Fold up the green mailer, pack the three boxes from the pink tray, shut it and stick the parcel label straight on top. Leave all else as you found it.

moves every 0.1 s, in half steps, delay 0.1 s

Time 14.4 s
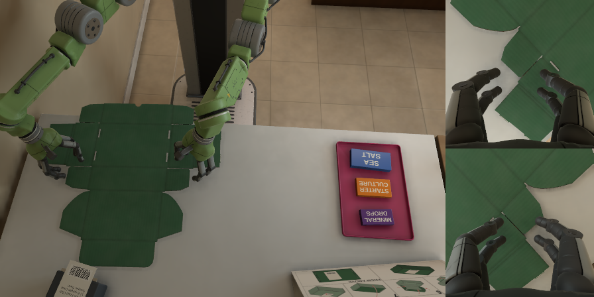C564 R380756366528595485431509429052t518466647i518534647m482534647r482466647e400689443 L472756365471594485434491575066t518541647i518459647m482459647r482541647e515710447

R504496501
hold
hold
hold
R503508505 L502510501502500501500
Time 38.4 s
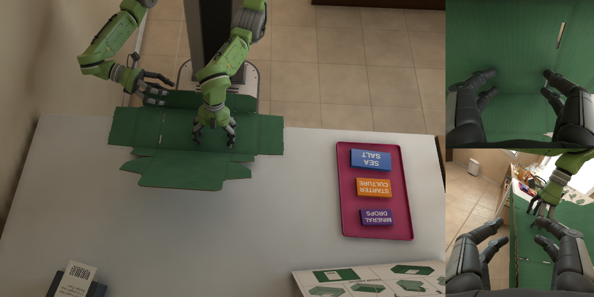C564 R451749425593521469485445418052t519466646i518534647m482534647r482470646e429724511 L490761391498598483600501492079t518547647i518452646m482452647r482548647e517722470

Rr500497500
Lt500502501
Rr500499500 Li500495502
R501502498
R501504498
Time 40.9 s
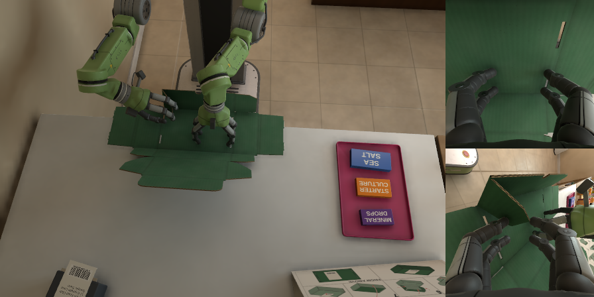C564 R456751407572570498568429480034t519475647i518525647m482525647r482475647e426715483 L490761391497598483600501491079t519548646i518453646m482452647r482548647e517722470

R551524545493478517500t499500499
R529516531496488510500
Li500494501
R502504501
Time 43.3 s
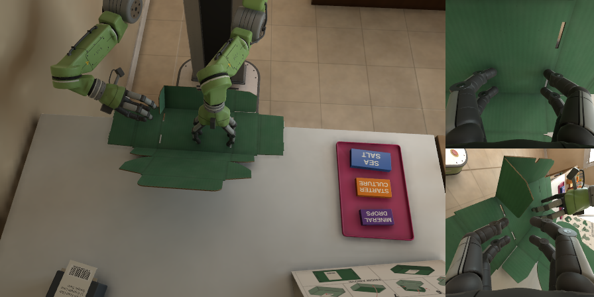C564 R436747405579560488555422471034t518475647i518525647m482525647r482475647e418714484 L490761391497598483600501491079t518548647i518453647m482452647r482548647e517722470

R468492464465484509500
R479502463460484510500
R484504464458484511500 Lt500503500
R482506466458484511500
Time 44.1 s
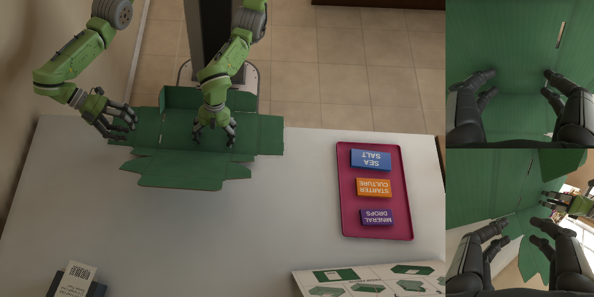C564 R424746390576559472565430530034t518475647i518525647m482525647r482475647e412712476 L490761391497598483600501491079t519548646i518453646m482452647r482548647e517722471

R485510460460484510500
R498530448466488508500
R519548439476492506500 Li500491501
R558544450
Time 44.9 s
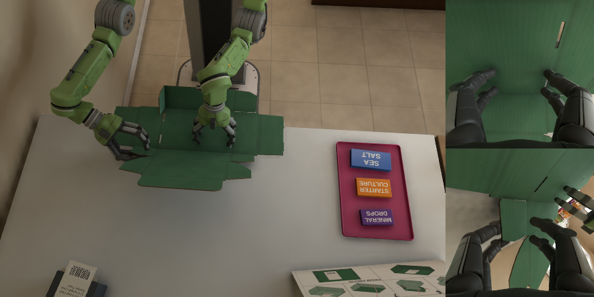C564 R435752377574558466566445551035t518474647i518525647m482525647r482475647e415711469 L490761391497598483600501491079t518547647i518452647m482452647r482548647e517722471

R548470561535516499500
R561494561534514501500
R567510557533514499500t501503499 Lt500503500
R576520532533516499500 Li500491500
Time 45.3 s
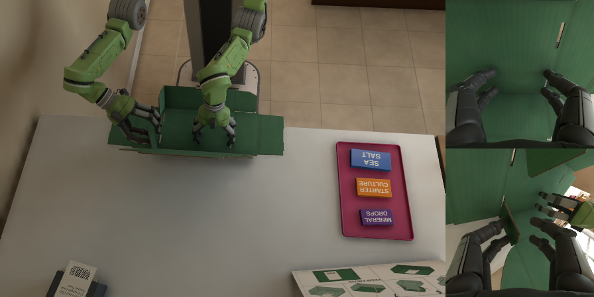C564 R445747390570566472572436528036t518473647i518525647m482525647r482474647e422717480 L490761391498598483600501491079t518547647i518452647m482452647r482548647e517722470

R581524499533518502500r500501500
R574534467533518505500t500499500r500502500
R559538451529516504500r500502500
R532524464517510502500
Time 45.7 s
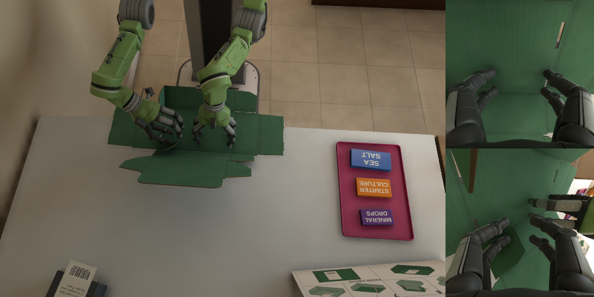C564 R460753388565573479575434502034t519475646i518525647m482525647r482475647e429717479 L490761391498598483600501491079t518547647i518452647m482452647r482548647e517722470

R509508487r500501500 Li500492500
hold
Rr500499500
Rr500498500
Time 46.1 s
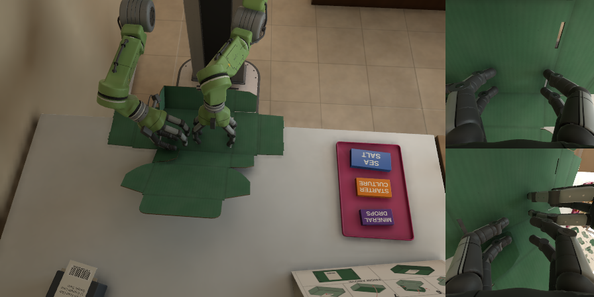C564 R463755385564574481575434497034t519475646i518525647m482525647r482477646e431714474 L490761391498598483600501491079t518547647i518452646m482452647r482548647e517722470

hold
hold
R497498503r500497501 Lt500504500
R480484525490494499500
R460468545479486497500 Li500493501
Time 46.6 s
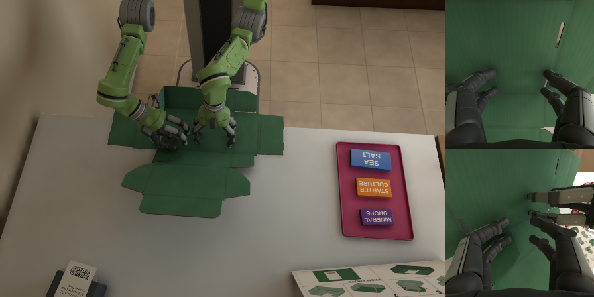C564 R462755386564574480575434498034t519475646i518525647m482525647r482475646e431715474 L490761391498598483600501491079t518547646i518452646m482452647r482548647e517722470

R442468542473482495500
R431476524470482495500
R425484498474484496500r500501500
R427484483481486497500
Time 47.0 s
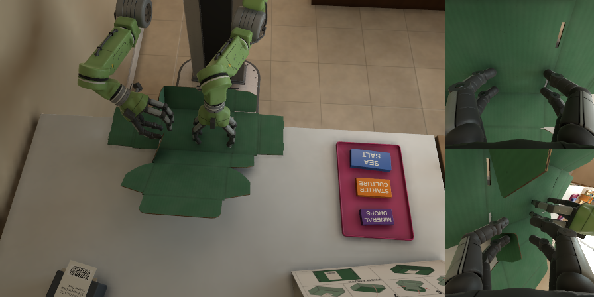C564 R449749394569568473573434520034t519475646i518525647m482525647r482474647e426719483 L490761391497598483600501491079t518547646i518452646m482452647r482548647e517722470

R444460494490492499500
R467440513e486490501
R487452515499500502500e495496503
Re499498502
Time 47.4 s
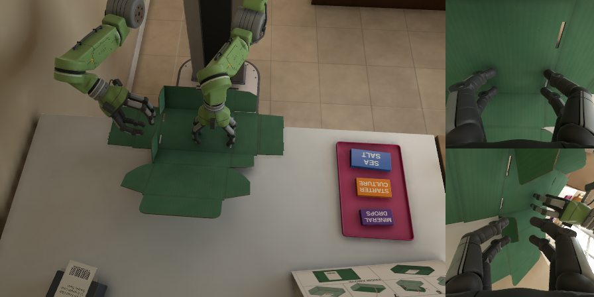C564 R438739394570565472571436528034t519475646i518525647m482525647r482475647e421716481 L490761391497598483600501491079t518548646i518453646m482452647r482548647e517722470

Lt500503501
R501502498
R502500501503502500500t500497500i500503500m500503500r500497500 L505518507t500499501i500499501m500503500r500498500
R507496504513520503500t500493500i500507500m500508500r500493500 L509482508500500500500t500493500i500508500m500508500r500492500
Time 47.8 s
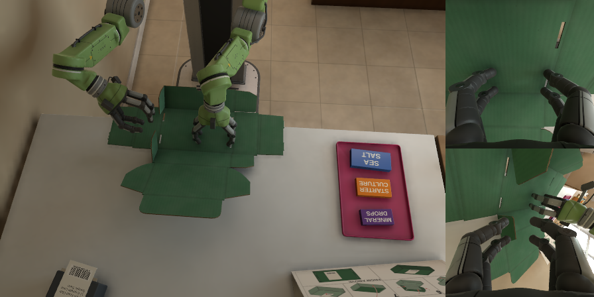C564 R438739394570566472571436528034t519474646i518525647m482525647r482475647e420716481 L490761391498598483600501491079t518547647i518452647m482452647r482548647e517722470

R516492506523540507500i500507500 L519446509500498506500t500490500i500512500m500512500r500489500
R520488510526550510500 L536434513501494523500t500490500i500511500m500512500r500489500
R521486513526550510500 L554454526504490538500t500496500i500505500m500505500r500495500
R522488511527550508500 L561472530504488546500t500495500i500505500m500504500r500495500
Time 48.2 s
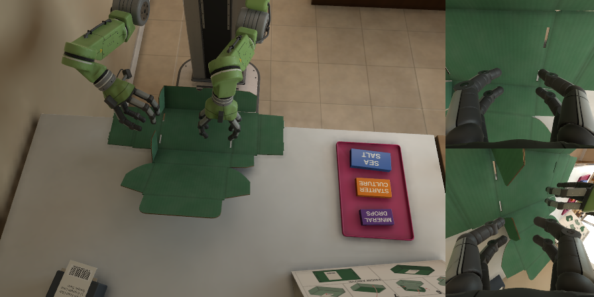C564 R441738394557574465578437495048t519468646i518532647m482532647r482468647e424718486 L495752393487598484599512494059t518537647i518462647m482464647r482537647e520722471

R522490509527550508500 L561482527506486548500t500494499i500508499m500507499r500492499
R519492506527550508500 L560488523506486548500t500484497i500522495m500522495r500478495
R517490505527550508500 L558490525506488548500t500498500i500503500m500503500r500497500
R516490506529550509500 L557490526506488548500t500503501i500496501m500495501r500505501
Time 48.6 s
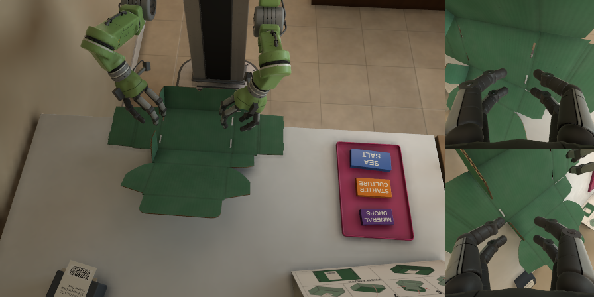C564 R445736396539584463572447455049t519468646i518532647m482533647r482468647e430716488 L507748398456588485589545505035t518527645i518475645m482477644r482524645e533725477

R517490507529550509500 L556488528506488548500
R517490507527552508500e524476476 L557490529506488548500
R519490506527552508500 L557494532504488546500t500501500
R517490505529550509500 L555502546504488544500
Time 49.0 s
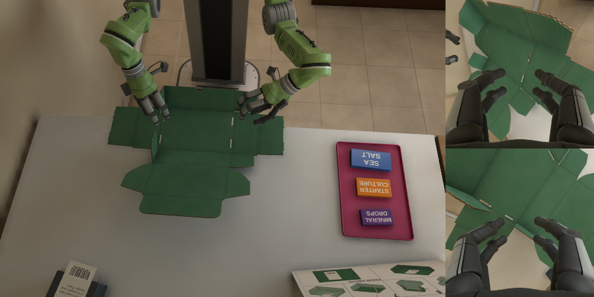C564 R448734397520593471550464421049t519468646i518532647m482533647r482468647e435711485 L518745404429568483567573515049t518533647i518468647m482468646r482533647e543728484

R516492506529550509500 L551516563506488542500
R516492506527550508500 L546526578504490535500
R516492506527550508500 L539534585503494530500
R520504504527548508500 L522542578503496524500
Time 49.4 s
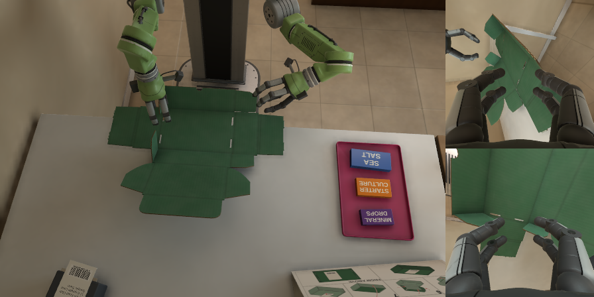C564 R451733398506599487518486403049t519468646i518532647m482533647r482468647e440701479 L529748417414546477542588522050t518533647i518467647m482467646r482533647e546732496

R526526504523544507500 L500546561503496521500
R527560503514528505500 L459538531502498513500
R527590503 L429522505
R517606502 L436508497
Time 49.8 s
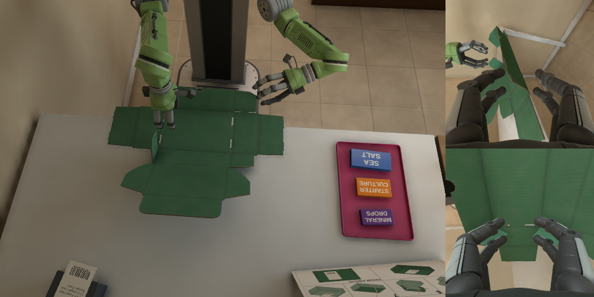C564 R457742399500600501493501400049t519468646i518532647m482533647r482468647e445694473 L526756427410535475529592524050t518533647i518467647m482467646r482533647e541735507

R503604503e501564508 L459500501e492500506
R497576503 L482498503e496498505
R497542503 Le500500500
R500522503
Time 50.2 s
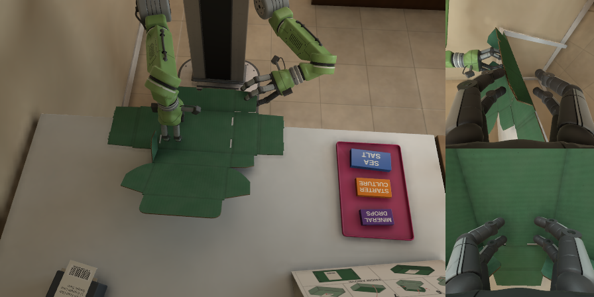C564 R458760399500600501493501400049t519468646i518532647m482533647r482468647e445705474 L518757427410536476530592524050t518533647i518467647m482467646r482533647e538735510

R500516503
R500514503 L499498502
R500518503
R500520503
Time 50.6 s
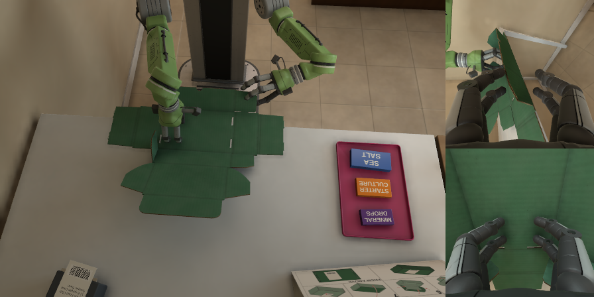C564 R458762399500600500493500400048t519468646i518532646m482532646r482467646e445707474 L518757427410536476530592524050t518533647i518467647m482467646r482533647e538735510

hold
Ri500502501
hold
Ri500503501m500502501
hold
Rr500502501 L498500499
Ri500504501 L497500497
Rm500503501
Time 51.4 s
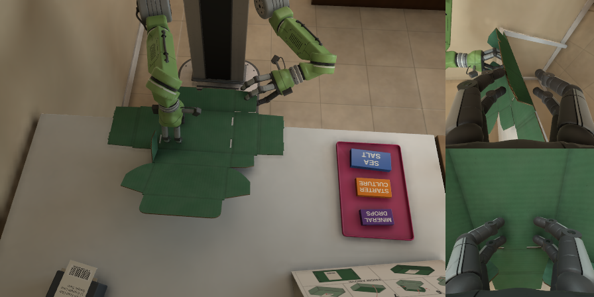C564 R458762398500600500493500400048t519467646i518531646m482531646r482467646e445707474 L518757427410536476530592524050t518533647i518467647m482467646r482533647e539736510

Rt499500501
hold
Ri500505502r500502501
Rm500503501r500502501 Lt500494500i500505500m500505500r500495500
L500498500500502500500
L498486487498506493500t500494500i500505500r500495500
Rt500500499r500502501 L492466464495510485500t500496500i500505500m500505500r500495500
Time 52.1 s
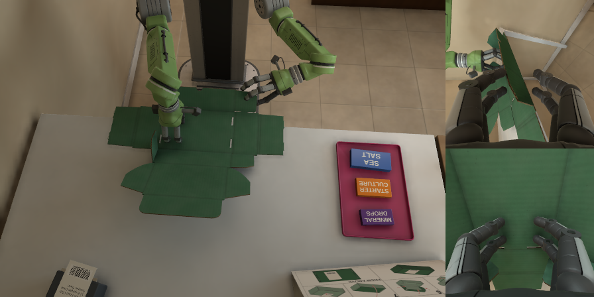C564 R458762399500600500493500400047t518468647i518531646m482532646r482467647e445707474 L518756427410535476530592524043t518529647i518470647m482470646r482530647e539736509

Ri500505501m500503501r500502501 L478456449491516476500t500494498i500508498m500508498r500491498
Ri500506501 L461460447493520472500t500488496i500516495m500516495r500483495
Rm500504501 L454468443493518472500t500501500i500500501m500500501r500497500
L455480436491516476500i500496502m500496502
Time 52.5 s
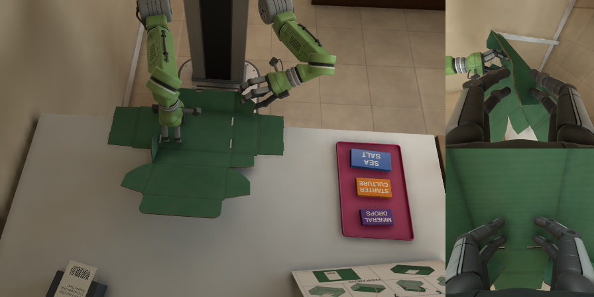C564 R458762399500600500493500400048t518468646i518532646m482532647r482467647e445707474 L514749418414548484546587515026t518521645i518479645m482479645r482524646e541733499

L452490442490516478500t500507502r500506502
Rr500502501 L442498460490516478500r500504501
Ri500506502 L435506486489518477500r500502500
L430514510487520475500t500499500r500501500
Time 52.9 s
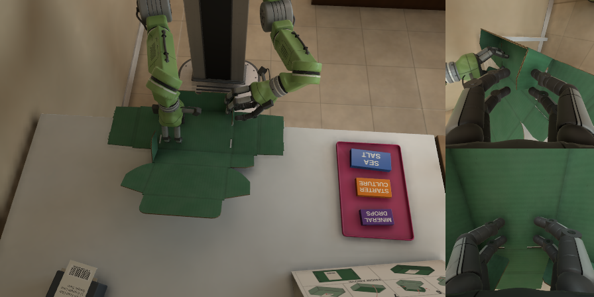C564 R458762399499600500493500400048t518468646i518532646m482532647r482467647e445707474 L503747407422562491562579503034t518526646i518476647m482476647r482525647e540729486

L434524530487518475500r500499500
R499520504i500507502 L445534545489518477500
L464530541492514482500t500499500
L484516521
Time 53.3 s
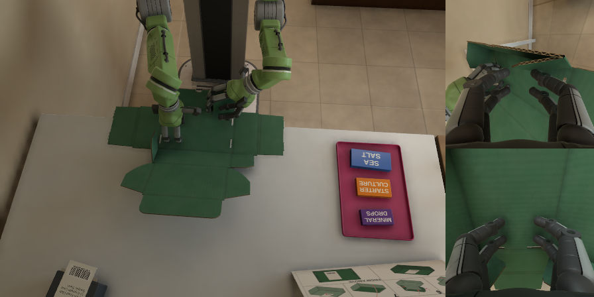C564 R458762399500600500493500400048t518468646i518532647m482532647r482467647e445707474 L490752413434575495574565486034t518525646i518475647m482475647r482525647e534730488

L498506506500502500500
L500504500
Ri500508502 Lt501501501
Ri500508501
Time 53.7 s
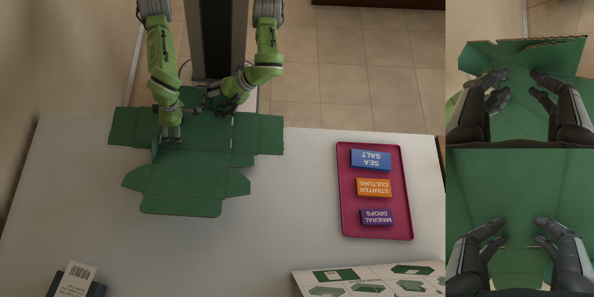C564 R458762399500600500493500400048t518468646i518532647m482532647r482468647e445707474 L488754415436577496576562482032t518524646i518475647m482475647r482525647e533731491

Lt501502501
hold
L509494487505494507500t501503501
L530476463510486516500
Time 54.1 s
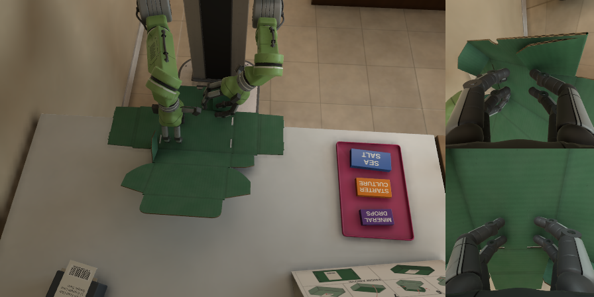C564 R458762399500600500493500400048t518468646i518532647m482533647r482468647e445707474 L488754415436577496576562482032t518524646i518475647m482475647r482525647e533731491

L552464453511480523500
L567470460512478526500t500501500
L576484477512478526500t499500500
L583494493511482523500t499499499
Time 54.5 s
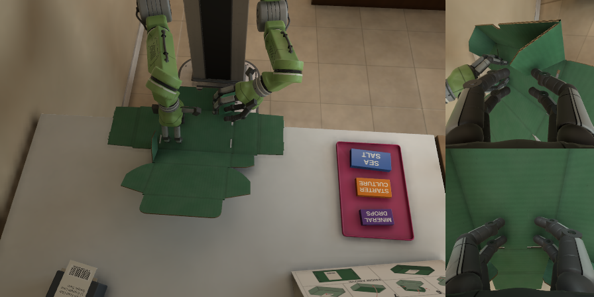C564 R458762399500600500493500400049t518468646i518533647m482533647r482468647e445707474 L498748407426567493567574497035t519526647i518475647m482475647r482525647e538728485

L565500501507488517500
L531502501502494507500
L506502500502498501500
hold
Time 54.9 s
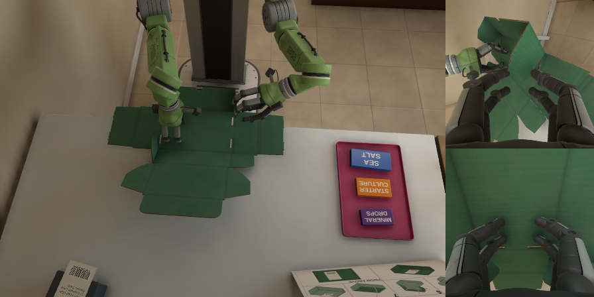C564 R458762399500600500493500400049t518468646i518533647m482533647r482468647e445707474 L511747407419557488557582507034t518525646i518475647m482475647r482525647e543728486

hold
Rr500501500 L528478477494504498500
L555462453490508494500
L552480434481514488500
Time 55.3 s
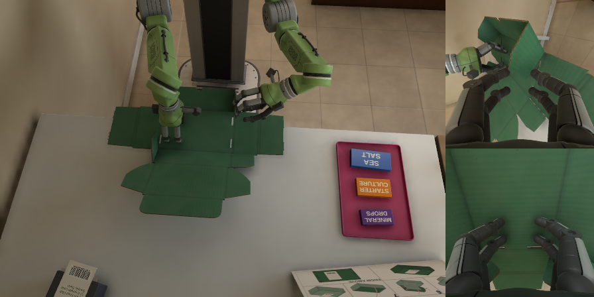C564 R458762399500600500493500400049t518468646i518533647m482533647r482468647e445707474 L513745405419558488557582505034t518525646i518475647m482475647r482525647e544727484

L535508424471518485500
L523520422466522481500
L519520421465522480500
L519522421465522480500
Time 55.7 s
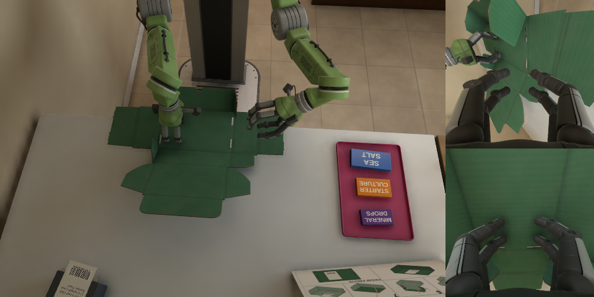C564 R458762399500600499493499400048t518468646i518532646m482532647r482467646e445707474 L522744389423563488564575482034t518525646i518475647m482475647r482525647e549719469

Rr500502501 L516526421466520481500
L498542421474514485500
L473554425484508491500
L437548453492502493500
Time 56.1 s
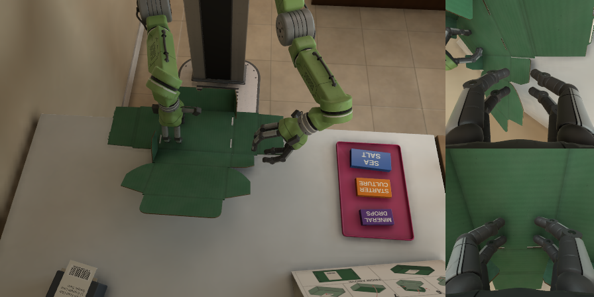C564 R458762399500600499493499400049t518468646i518533646m482532647r482467646e445707474 L525751372428568484567560456034t518525646i518475647m482475647r482525647e551711456

L417526483498498496500
Rr500502501 L436486513511494499500
Ri500507502 L469446532527492503500
L475442547536490505500
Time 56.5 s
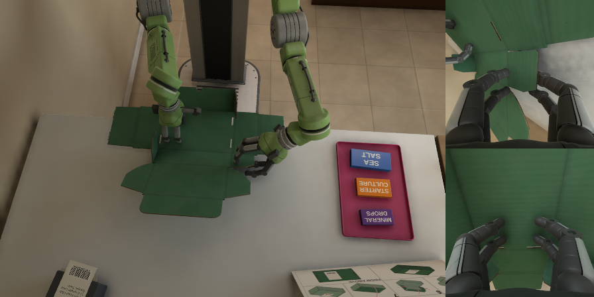C564 R458762398500600500493500400048t518468646i518532646m482532647r482467646e445707474 L512755367429569485568560457034t518526646i518475647m482475647r482525647e545708453

Rr500502501 L461458556537492503500
L449480564534494501500t500498500
Re500504500 L443496565533492499500e473530527
L429512544532488497500t500497500
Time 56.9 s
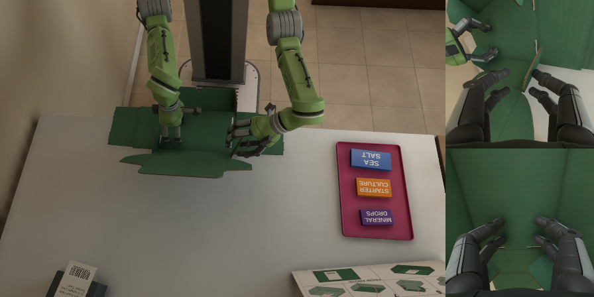C564 R458762399500600500493500400049t518468646i518533647m482532647r482467647e445707474 L505746379429571498569569478036t518527647i518475647m482475647r482525647e541711456

Rm500503500 L419524517532486491500
L421540487532486488500t501500500
Ri500506501 L437550469529486488500t500501500
L464534477517490493500
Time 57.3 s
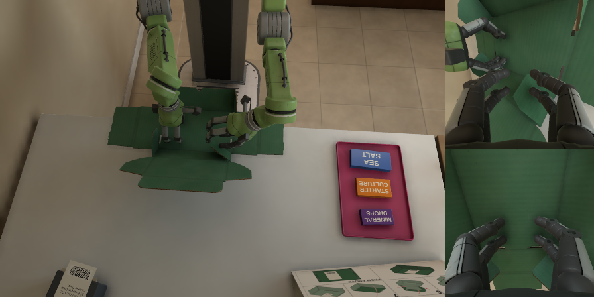C564 R458762399500600500493500400049t518468646i518533647m482534647r482468647e445707474 L490750384433574507575567501033t518524647i518475647m482475647r482525647e533711456

Ri500506501
Rm500500501 Lr500502500
hold
Ri500505501 Lr500503500
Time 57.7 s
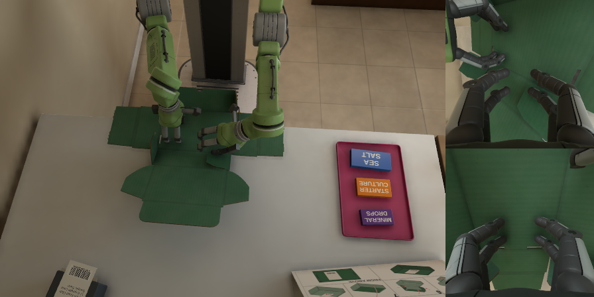C564 R458762398500600500493500400049t518468646i518533647m482535647r482468647e445707474 L486755381435576510576564509034t518525647i518475647m482475647r482523646e531708452

Ri500504501m500499500 L498502499
hold
Rm500498500 L503498503497502500500r500503501
L522478517490506505500
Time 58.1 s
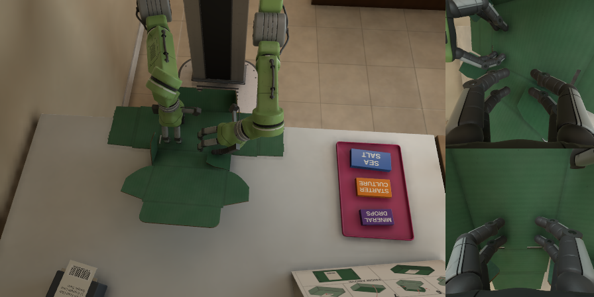C564 R458762398500600500493500400050t518468646i518534647m482534647r482468647e445707474 L486755381435576510576564509034t518525647i518475647m482475647r482524646e531708452

Rm500497500 L544458528481512510500
Ri500504501 L561458524474516512500
L570470508472516513500
Rm500497500 L573484484475514510500r500499500
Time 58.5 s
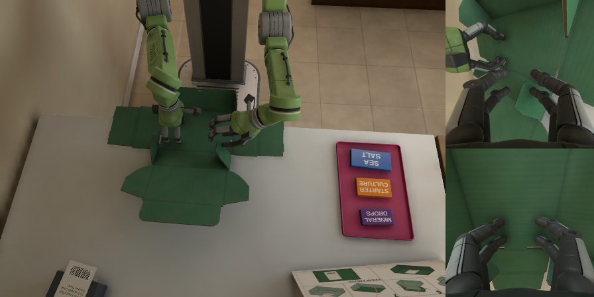C564 R458762398500600500493500400050t518468646i518534647m482534647r482468647e445707474 L496747385431572504572569492034t518525647i518475647m482475647r482526647e536713458

Ri500503501r500501501 L573492468482510505500
Rm500496500 L574482483496502502500
Ri500502501 L571472507510492501500
L546482517523484501500
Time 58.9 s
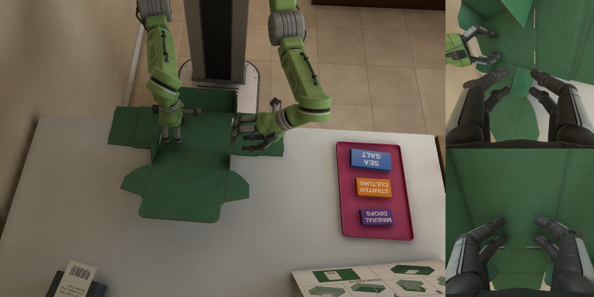C564 R458762398500600500493500400049t518468646i518533646m482533647r482467647e445707474 L512743381428570501569571483034t518525647i518475647m482475647r482526647e544711456

Ri500503502 L520502517533478502500
L504512514536476502500
L499514513537476503500
Rm500500501 L502514513537474503500
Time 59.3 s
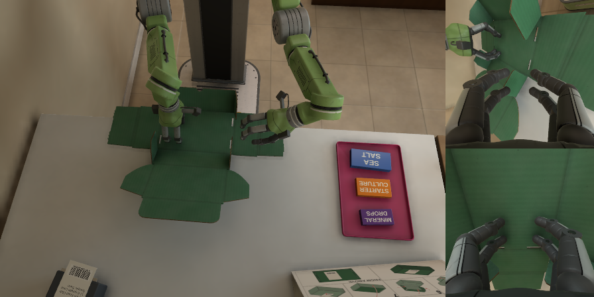C564 R458762398500600500493500400049t518468646i518533647m482531647r482467647e445707474 L517744385427568505568573511034t518525647i518475647m482475647r482526647e547709457

Ri500502501m500502500 L502514513536474502500
L502514513536476502500
L502514513537476503500
L502514513537476503500
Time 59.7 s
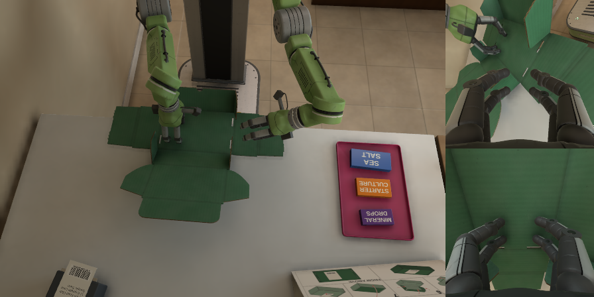C564 R458762398500600500493500400049t518468646i518533647m482531647r482467647e445707474 L518746388424565509561566543034t518525647i518475647m482475647r482526647e548708457

L501514514536474502500
L501512514536474502500
Ri500501501 L501514514537476503500
L502514513534476503500
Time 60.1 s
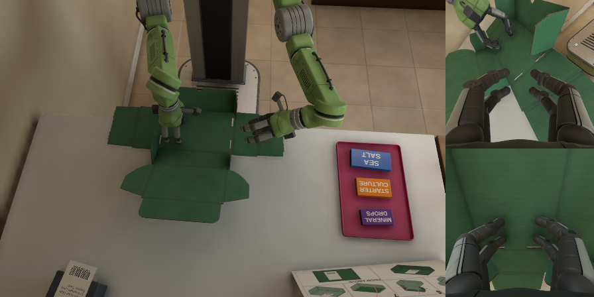C564 R458762398500600500493500400049t518468646i518533647m482532647r482467647e445707474 L518749391421560511549552570034t518525647i518475647m482475647r482526647e549708459

L502514513534476503500
L502514513536476502500
L502514513537474503500
L502512513536474502500
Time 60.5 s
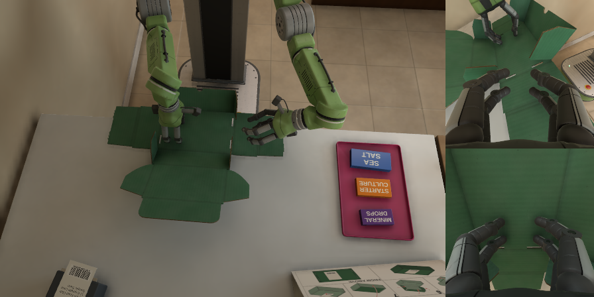C564 R458762398500600500493500400049t518468646i518533647m482532647r482467647e445707474 L519752393418556512534531589034t518525647i518475647m482475647r482526647e550708460

L502514515536476502500
L502514515536476502500
L502512513534476503500
L499508507521486503500
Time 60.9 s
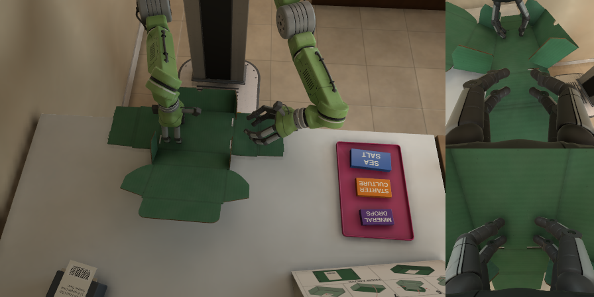C564 R458762398500600500493500400049t518468646i518533647m482532647r482467647e445707474 L520755396415551510515506599034t518525647i518475647m482475647r482526647e551709462

hold
Ri500500501
hold
Li500499500m500499500
Lt500512502i500488502m500488502r500511502
Lt500537501i500462501m500462501r500537501
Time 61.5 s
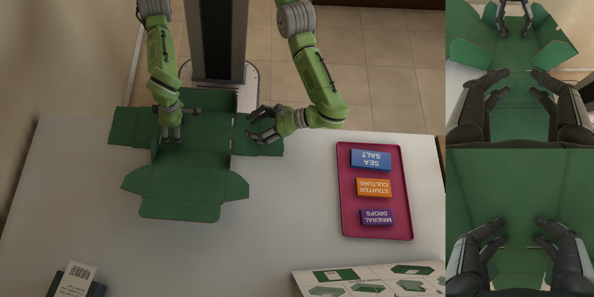C564 R458762398500600500493500400049t518468646i518533647m482532647r482467647e445707474 L520756397414550510511500599034t518525647i518475647m482475647r482526647e551709463

Ri500499500 Lt500559492i500438491m500443493r500557493
Rr500502500 Lt500559481i500437481m500436480r500564480
Lt500541479i500455479m500454479r500546479
Lm500475485r500525485
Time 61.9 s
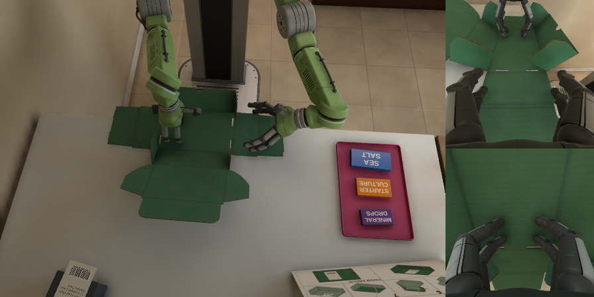C564 R458762398500600500493500400049t518468646i518533647m482532646r482467646e445707474 L520756397414550510511500599126t518581642i518420643m482423643r482577643e551709463

Lt500510492
hold
Rr500503501
Ri500499501 L497500497500498500500
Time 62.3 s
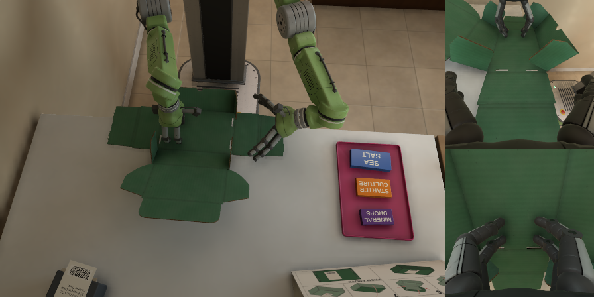C564 R458762398500600500493500400049t518468646i518533646m482532646r482467646e445707474 L520756397414550510511500599126t518601628i518398629m482398629r482602629e551709463

Rm500501501 L493506481500494497500
L486514461498492493500
L483518450498490490500
L483518450499490492500
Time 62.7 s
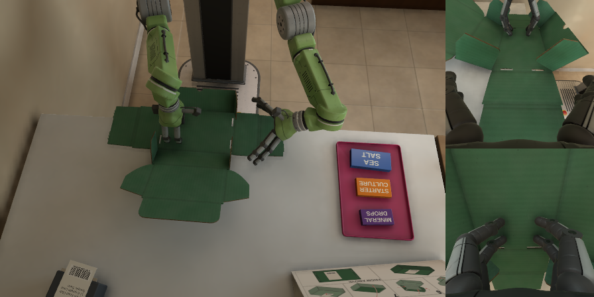C564 R458762398500600500493500400049t518468646i518533647m482532647r482467646e445707474 L518757393415552507508500600126t518601627i518398628m482398629r482602629e551709461

Rr500503501 L481518452499490492500
L476516455499492492500
L463510473498502493500
Ri500498501m500502500 L453504496498512496500
